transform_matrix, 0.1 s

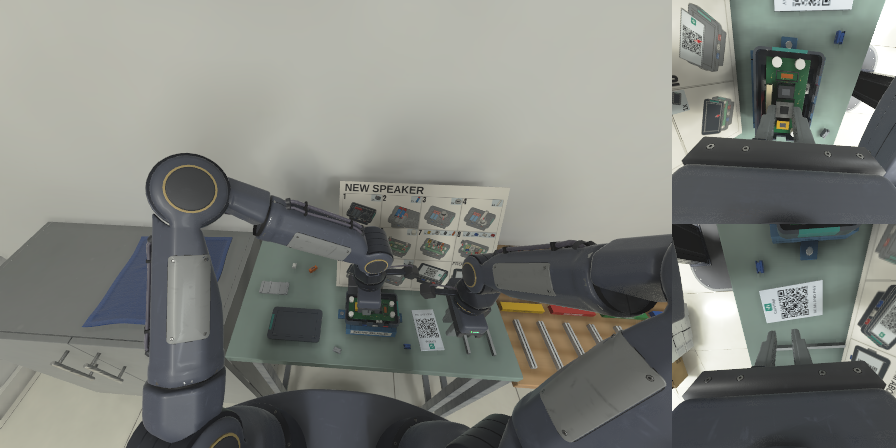R 323 -242 71, 0 0 -100, 100 3 0, 21. L 364 -50 67, 1 -4 -100, -100 0 -1, 23. Base. Camera 50 5 696, 68 4 -73, 7 -100 0
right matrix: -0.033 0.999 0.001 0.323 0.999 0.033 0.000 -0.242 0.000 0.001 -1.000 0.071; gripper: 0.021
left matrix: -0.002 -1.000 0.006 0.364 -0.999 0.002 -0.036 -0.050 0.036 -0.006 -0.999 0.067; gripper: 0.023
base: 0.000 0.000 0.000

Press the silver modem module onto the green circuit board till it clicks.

right matrix: -0.033 0.999 0.000 0.324 0.999 0.033 0.000 -0.243 0.000 0.000 -1.000 0.072
left matrix: -0.002 -1.000 -0.001 0.364 -0.999 0.002 -0.033 -0.049 0.033 0.001 -0.999 0.052; gripper: 0.013
